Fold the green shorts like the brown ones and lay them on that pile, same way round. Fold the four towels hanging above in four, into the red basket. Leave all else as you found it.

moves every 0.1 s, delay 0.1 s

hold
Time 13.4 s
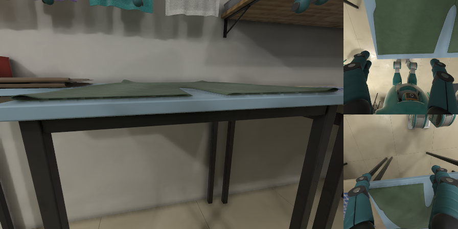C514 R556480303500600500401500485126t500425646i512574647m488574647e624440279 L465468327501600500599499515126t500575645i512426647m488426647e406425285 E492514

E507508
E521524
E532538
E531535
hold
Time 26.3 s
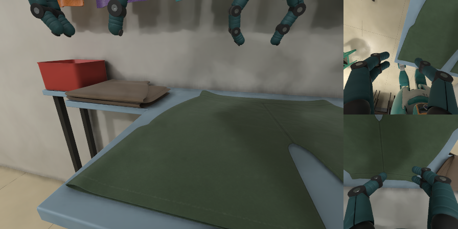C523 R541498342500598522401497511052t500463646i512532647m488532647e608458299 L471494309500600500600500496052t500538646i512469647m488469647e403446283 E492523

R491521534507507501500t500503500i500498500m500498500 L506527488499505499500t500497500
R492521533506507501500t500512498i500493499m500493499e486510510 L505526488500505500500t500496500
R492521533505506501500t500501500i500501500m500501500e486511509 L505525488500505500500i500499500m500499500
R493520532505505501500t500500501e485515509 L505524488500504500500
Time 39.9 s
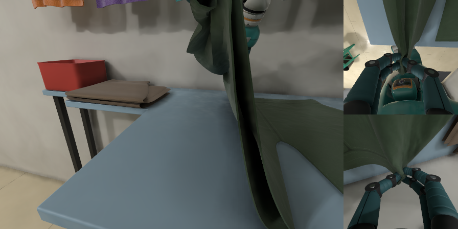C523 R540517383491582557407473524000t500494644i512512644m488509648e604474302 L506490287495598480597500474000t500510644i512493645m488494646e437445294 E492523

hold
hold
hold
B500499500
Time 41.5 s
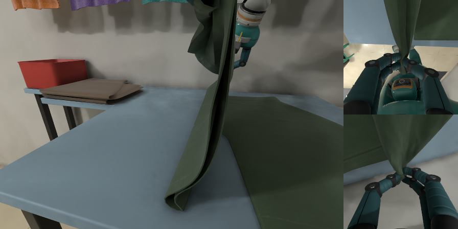C523 R540517383491582557407473524000t500494644i512512644m488509648e604474302 L506490287495598480597500474000t500510644i512493645m488494646e437445294 E492523

B487470501
B489475501
B491480500
B493485500
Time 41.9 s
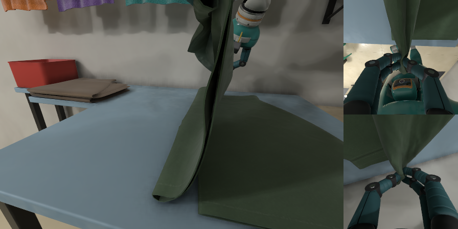C523 R540517383491582557407473524000t500494644i512512644m488509648e605474301 L506490287494598480597500474000t500510644i512493645m488494646e438445294 E491523

B495490500
hold
hold
hold
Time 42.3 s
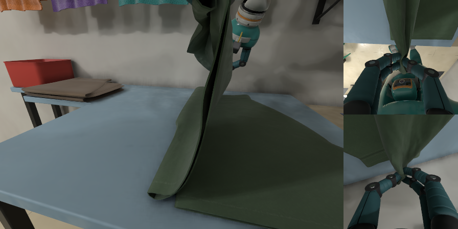C523 R540517383491581557407473524000t500494644i512512644m488509648e603474302 L506490287494598480597500474000t500510644i512493645m488494646e437445294 E491523

B500500500
hold
hold
R500500500
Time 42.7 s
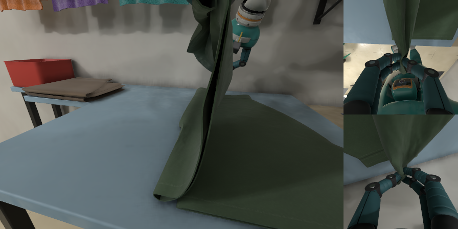C523 R540517383491582557407473524000t500494644i512512644m488509648e604474302 L506490287495598480597500474000t500510644i512493645m488494646e437445294 E492523

hold
L500500500
hold
hold
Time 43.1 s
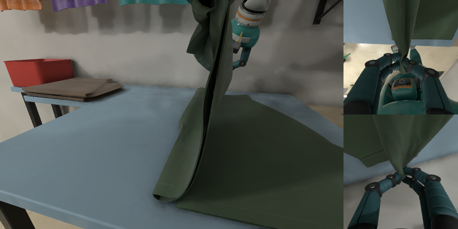C523 R540517382491582557407473524000t500494644i512512644m488509648e604474301 L506490287495598480597500474000t500510644i512493645m488494646e437445294 E492523

hold
hold
hold
R499500500 B500499500
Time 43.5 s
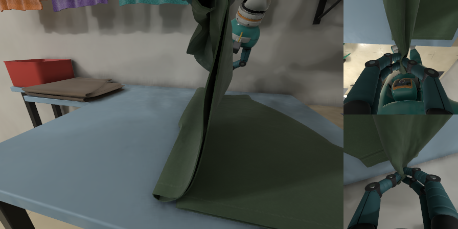C523 R540517382491582557407473524000t500494644i512512644m488509648e604474301 L506490287495598480597500474000t500510644i512493645m488494646e437445294 E492523

R498500501 L498500500 B499498500
R497500502 L497500501 B498498500
R496500501 L496499501 B498497500
R494500501 L494499501 B498495500
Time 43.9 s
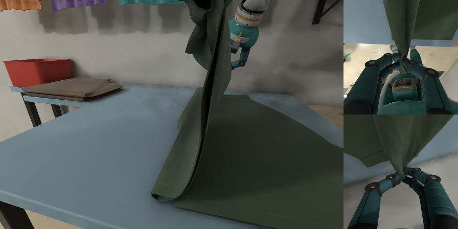C523 R539517383491582557407473524000t500494644i512512644m488509648e603474302 L506490287495598480597500474000t500510644i512493645m488494646e436445294 E492523

R494500503 L493500502 B497494500
R494501503 L493500503 B496493500
R492500503 L492499502 B496492500
R490500503 L490500502 B496491500
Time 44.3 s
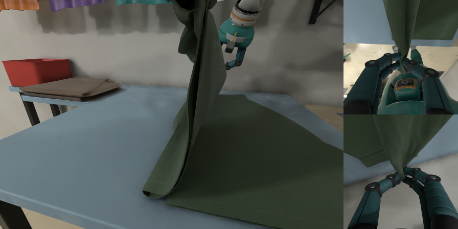C523 R537517384491582557407473524000t500494644i512512644m488509648e601475304 L503490288495598480597500474000t500510644i512493645m488494646e433445293 E492523

R489500504 L489500504 B495490500
R488501504 L488500505 B494489499
R487500504 L488499504 B494489499
R487500505 L487500503 B494488500
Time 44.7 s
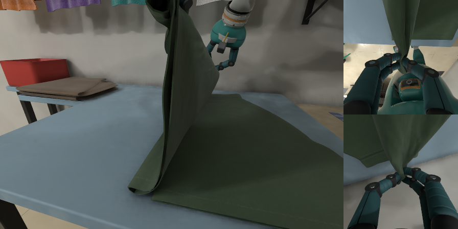C523 R532517385491582557407473524000t500494644i512512644m488509648e597475305 L498490289495598479597500474000t500510644i512493645m488494646e429446293 E492523

R486500505 L485500504 B494487500
R486500505 L485500505 B493487500
R485500505 L485500505 B493486500
R484500505 L484500505 B493486500
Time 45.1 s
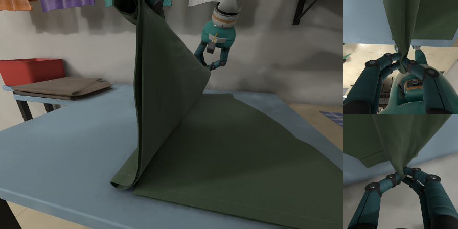C523 R526517387491581557407473524000t500494644i512512644m488509648e591476308 L492490291495598479597500474000t500510644i512493645m488494646e424446292 E492523

R484500506500500500500 L484499506 B492485499
R483501506 L484500506 B492485499
R484500505 L484500505 B492485500
R484500505 L483500505 B492485500
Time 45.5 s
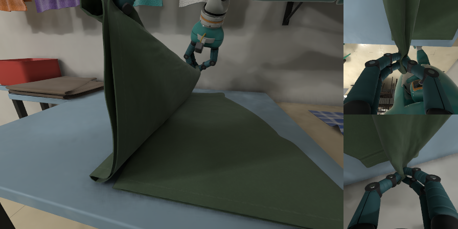C523 R518517390491581557407473524000t500494644i512512644m488509648e583477311 L484490294495598479597500474000t500510644i512493645m488494646e417448290 E492523

R483500506 L483499505 B492485500
R483500505 L484499505 B493485500
R484500505 L484500505 B493486500
R485500506 L484500505 B493486499
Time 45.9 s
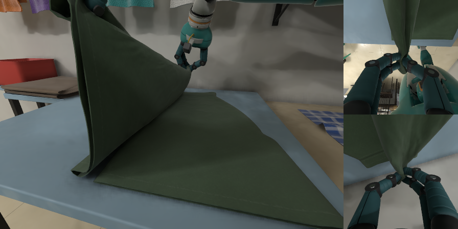C523 R511517392491581557407473524000t500494644i512512644m488509648e575477313 L477490296495598479597500474000t500510644i512493645m488494646e411448287 E492523

R484500505 L484500505 B493486499
R485501504500500501500 L485500504 B493487500
R486501505 L486500504e490497494 B493487500
R486500505500500500500 L486500504 B493488500
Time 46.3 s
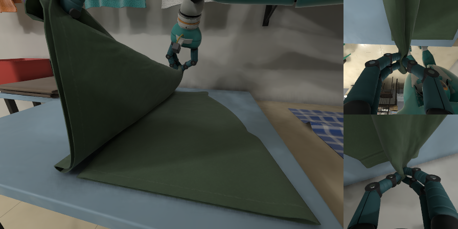C523 R504517394491581557407472524000t500494644i512512644m488509648e568477314 L470490298495598479597500474000t500510644i512493645m488494646e406449285 E492523

R487500504 L487500504 B494488500
R489501503 L488500504 B495489500
R489500504 L490499504 B495490500
R490500504500500500500 L490500503 B495491500
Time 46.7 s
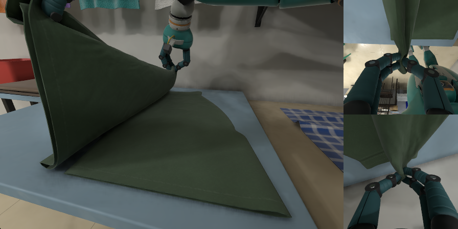C523 R499517395491581557407473524000t500494644i512512644m488509648e562476314 L465490300495598479597500474000t500510644i512493645m488494646e402449283 E492523

R491500503 L491500502 B496492500
R493500502 L492500502 B497493500
R493501502 L493500503 B497494499
R495500503 L494500502 B497495499
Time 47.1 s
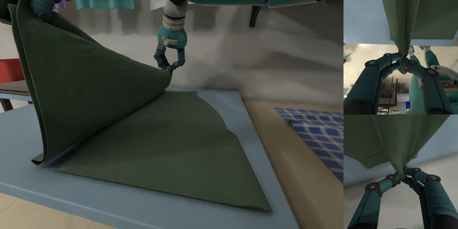C523 R495517396491581557407473524000t500494644i512512644m488509648e557476314 L461490301495598479597500474000t500510644i512493645m488494646e400449281 E492523

R496499502 L496500501 B498496500
R497500501 L497500500
L498500501 B499499500
hold
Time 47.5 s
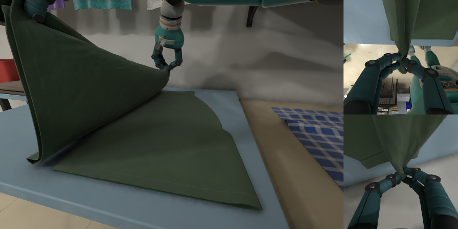C523 R493517397491581557407473524000t500494644i512512644m488509648e555476314 L460490301495598479597500474000t500510644i512493645m488494646e398450281 E492523

R500499500
hold
R500500500
hold
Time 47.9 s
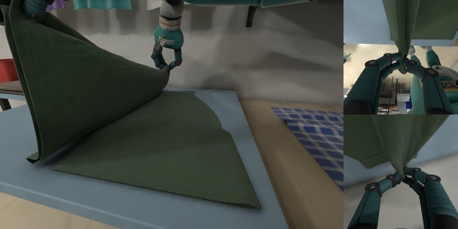C523 R493517397491581557407473524000t500494644i512512644m488509648e555475314 L460490301495598479597500474000t500510644i512493645m488494646e398450281 E492523

hold
R500500500
L500500500
hold
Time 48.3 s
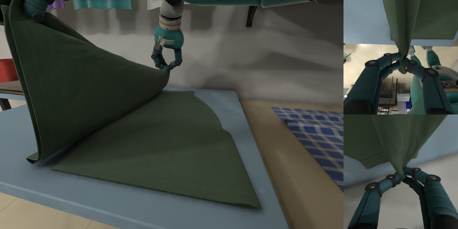C523 R493517397491581557407473524000t500494644i512512644m488509648e555476314 L460490301495598479597500474000t500510644i512493645m488494646e398450281 E492523

hold
hold
hold
R501500500 L505500499
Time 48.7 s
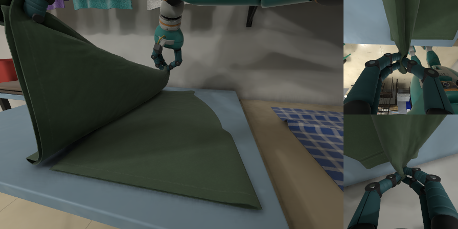C523 R493517397491581557407473524000t500494644i512512644m488509648e555476314 L460490301495598479597500474000t500510644i512493645m488494646e398450281 E492523

R502501500 L509500498500500501500e507493503
R504502500500500501500 L512500497501500502500e509488503
R504502500 L514500496501500502500e511488504
R503502500500500501500 L515501496501500502500e512489505
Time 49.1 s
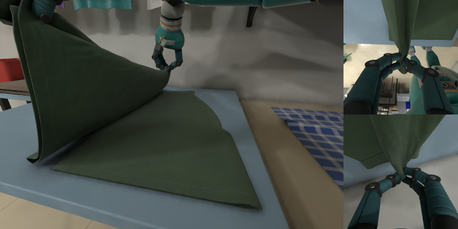C523 R494518397490581557407472524000t500494644i512512644m488509648e557476314 L464490301493598480597502474000t500510644i512493645m488494646e402446283 E492523

R503502500e501500500 L515501497e513486503
R504503500500500501500e507504499 L516502497501500502500e514489504
R504504500501500502500 L517503496e517495507
R504503500 L518503496500500502500
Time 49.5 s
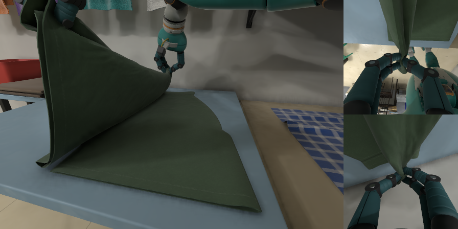C523 R496519397489581557407471524000t500494644i512512644m488509648e559478314 L470492299490598481597505474000t500510644i512493645m488494646e409442285 E492523

R503501500501501501500 L518503496501500502500
R503505499500501501500 L518505496501500502500
R504505500500500501500 L518505496501500502500
R504504501500500501500 L519507496501500502500
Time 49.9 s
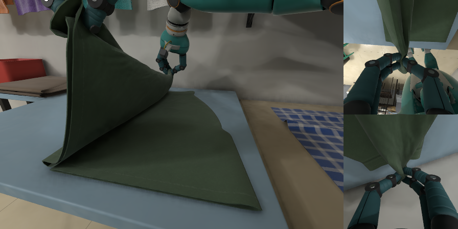C523 R497521397488580558408469524000t500494644i512512644m488509648e562479314 L478493298487598482596508474000t500510644i512493645m488494646e416442288 E492523

R503505501500500501500 L519509495500500502500
R503505500 L519511495500500502500
R503506500501500501500 L519513496501500502500
R503506501501500502500 L519515496501500502500
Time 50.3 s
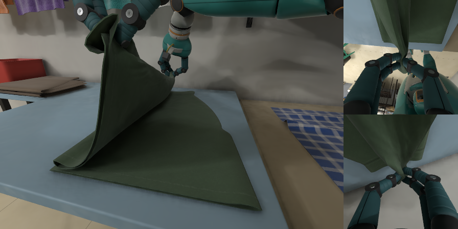C523 R498523397487580558409468524000t500494644i512512644m488509648e563481314 L486498296483597483596512475000t500510644i512493645m488494646e425443291 E492523

R503506500 L518517495501500502500
R503505500500500501500 L517518496501500502500
R502505500500500501500 L517517496500500502500
R502506500 L516517497500500502500
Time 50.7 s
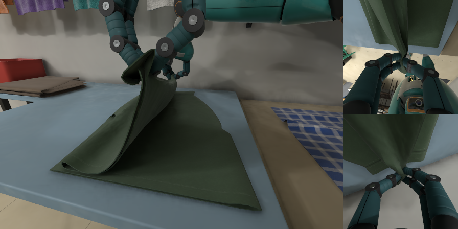C523 R499525397485580558409466524000t500494644i512511644m488509648e565482313 L493504295480597484596515475000t500510644i512493645m488494646e432446293 E492523

R503506500501500501500 L515517497501500502500
R503506501 L514517497501500503500
R502505501500501501500 L514518497501500503500
R501506500500501501500 L513518498501500502500
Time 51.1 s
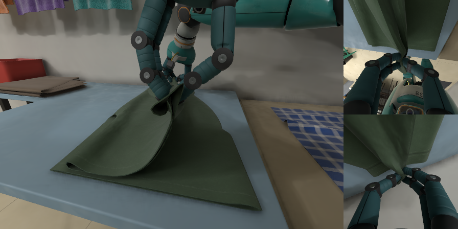C523 R500528397484579559410464523000t500494644i512511644m488509648e567484313 L500512294476596485595520475000t500510644i512493645m488494646e441450295 E492523

R501506500501500501500 L512518498500500502500
R502505500501500501500 L511518498500500502500
R502505500500500501500 L510517498501500502500
R501505500500500501500 L507517498501500502500
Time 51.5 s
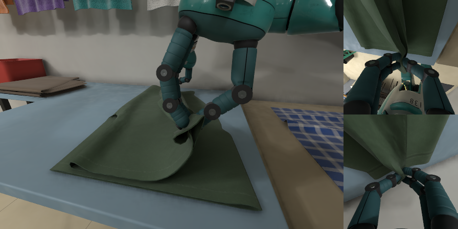C523 R501530397483579559410463524000t500494644i512511644m488509648e568485312 L505520294473595486594523475000t500510644i512493645m488494646e448454295 E492523

R501505500500500502500t500526484 L506516499501500502500
R501504500 L505515499500500502500
R501504500501500501500 L504515499500500502500
R500504501 L503514499501500502500
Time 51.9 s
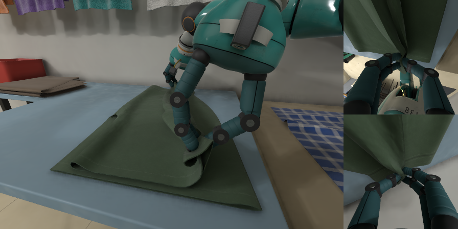C523 R502532396481578559411461523000t500494644i512511644m488509648e569487312 L507527293469594486593527476000t500510644i512493646m488494646e454458295 E492523

R500504501 L503513499501500502500
R500503500500500501500 L502512499500500502500
R500503500 L501510499
L501506499
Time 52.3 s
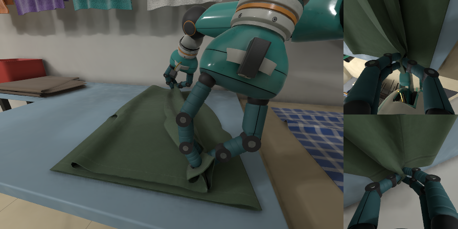C523 R502534396480578560411460523000t500494644i512511644m488509648e570488311 L509533293466593487592530476000t500510644i512493646m488493646e457462295 E492523

hold
hold
R500499501 L497495501
R499497501 L495490501500501499500
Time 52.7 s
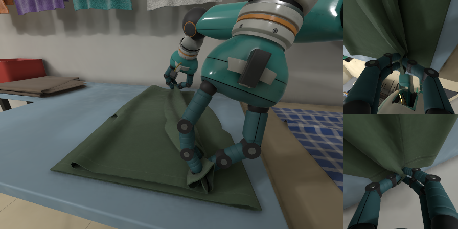C523 R502534396480578560411459523000t500494644i512511644m488509648e570488311 L509534293466593487592530476000t500510644i512493646m488493646e457461295 E492523

R499496501 L494487501e491488501
R499495500 L494486501500500498500
R499495501500501499500 L493485501499500498500
R498493501 L492483502499500498500
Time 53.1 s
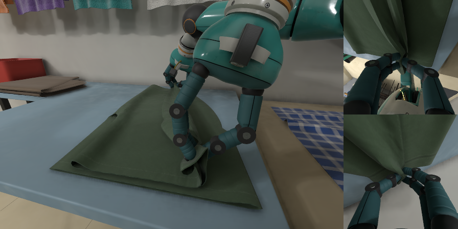C523 R501532396480578560411460523000t500494644i512511644m488509648e570487312 L506529294468594488593529476000t500510644i512493646m488494646e454457296 E492523

R497494501500500499500 L491483502499500498500
R498494501 L490482502499500498500
R498494500 L489481502499500497500
R498494500500500499500 L488481503499500497500
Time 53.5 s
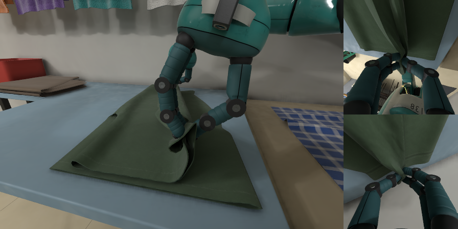C523 R501529397481578560411461523000t500494644i512511644m488509648e568486312 L503521294471595486594525475000t500510644i512493646m488494646e448453296 E492523

R497493501 L487480503499500497500
R497493501 L486480503499500498500
R497492501499500499500 L484480504499500498500
R497493501 L484480504499500498500
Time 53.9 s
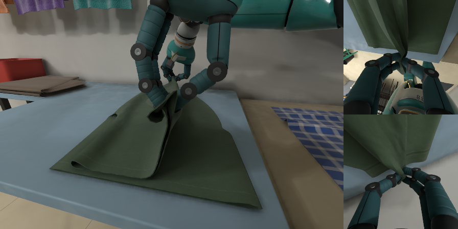C523 R499526397482578560411462523000t500494644i512511644m488509648e566483313 L496511295476596485595520475000t500510644i512493646m488494646e437448295 E492523

R496492500500500499500 L482480504499500497500
R496492500 L481480504499500497500
R496492500500500499500 L481481504499500498500
R496493500 L481481504499500498500
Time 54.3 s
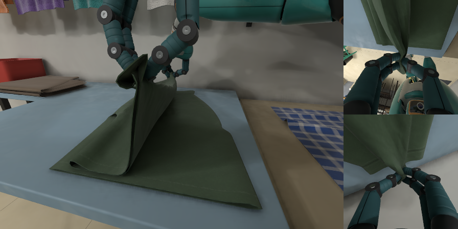C523 R498522397483579559410463523000t500494644i512511644m488509648e564481314 L489503297480597484595516475000t500510644i512493646m488494646e427444292 E492523

R496493500500501499500 L480482504499500498500e478491492
R496493501 L480483504499500498500e478490491
R496493501499500499500 L480484504499500497500
R496494500 L480485505499500497500
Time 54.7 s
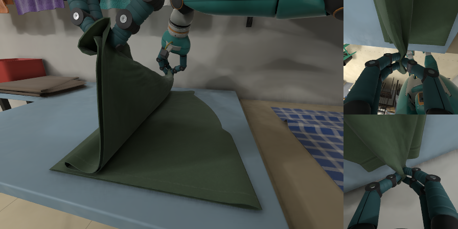C523 R496519397485579559410465524000t500494644i512511644m488509648e562480314 L480495298484597483596512475000t500510644i512493646m488494646e418441289 E492523

R495493500500500499500 L481486505499500498500
R495495500500500498500 L481488504499501498500e481491489
R496495501 L481488503499501497500e482487487
R496495501500500499500e494492501 L482489503499500497500e483489488
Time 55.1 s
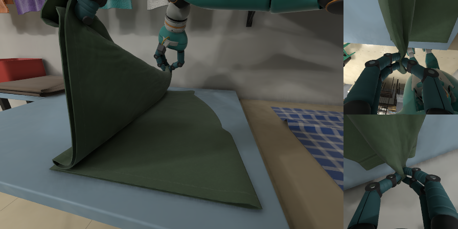C523 R494517397486580559409467524000t500494644i512511644m488509648e559478314 L472489300488598482596507474000t500510644i512493646m488494646e409437284 E492523

R496496500e494492502 L483491503
R496494501500500499500e494494500 L484491504499500498500
R497498500 L485492503499500498500
R496495501 L486492503500500498500
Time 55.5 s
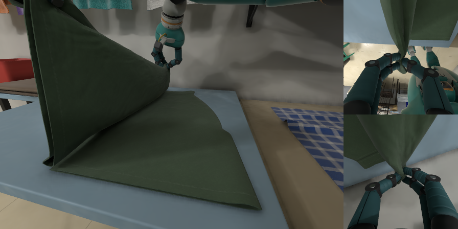C523 R493515398488580559408468524000t500494644i512511644m488509648e556475314 L465486301492598481597503474000t500510644i512493646m488494646e403436280 E492523

R497497501500500499500 L487494502500500498500
R497497501 L489495502
L493497501
L498499501499500500500
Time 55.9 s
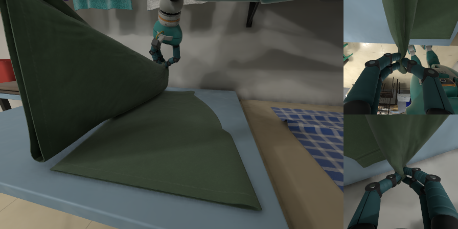C523 R491514398488580559408469524000t500494644i512511644m488509648e555474314 L460483302494598481597501474000t500510644i512493646m488494646e400437278 E492523

hold
hold
hold
hold
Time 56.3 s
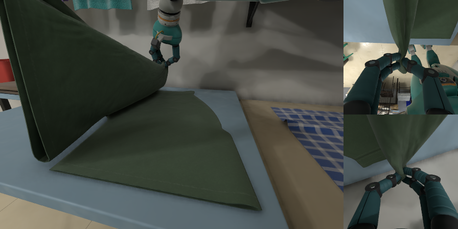C523 R491514398488580559408469524000t500494644i512511644m488509648e554474314 L459483302494598480597501474000t500510644i512493646m488494646e400437278 E492523

hold
hold
hold
hold
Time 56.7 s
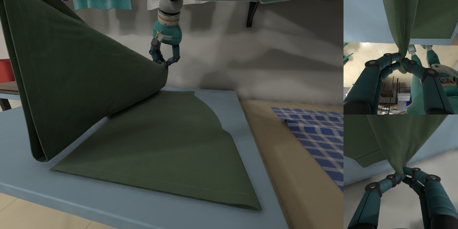C523 R491514398488580559408469524000t500494644i512511644m488509648e554474314 L459483302494598480597501474000t500510644i512493646m488494646e400437278 E492523

hold
hold
hold
hold
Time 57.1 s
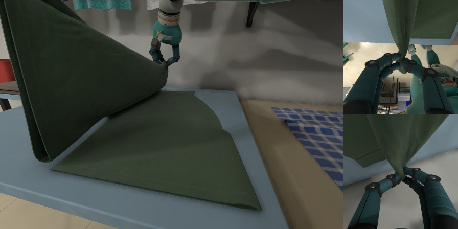C523 R491514398488580559408469524000t500494644i512511644m488509648e554474314 L459483302494598480597501474000t500510644i512493646m488494646e400437278 E492523

R501501500 L500504499
R502502500 L500508498501500501500
R502503500500500501500 L500511498
R503504500 L501512498500499501500
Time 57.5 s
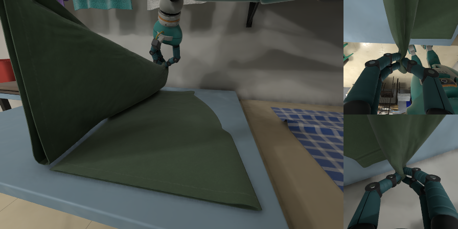C523 R492514398488580559408469524000t500494644i512511644m488509648e555475314 L459485302493598481597502474000t500510644i512493646m488494646e400438278 E492523

R503504500 L503513498500499502500
R502503500500500501500 L505512498
R503504500 L507512498501500502500
R503504499 L510513497
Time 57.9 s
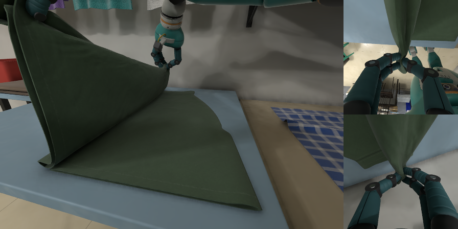C523 R493516398487580558409467524000t500494644i512511644m488509648e557476314 L461491301491598481597504475000t500510644i512493646m488494646e401440280 E492523

R503505499500500501500 L513513496500500502500
R504505500 L513513496500500502500
R504505500500500501500 L514513497501500502500
R503505500 L515513497501500502500e513500507
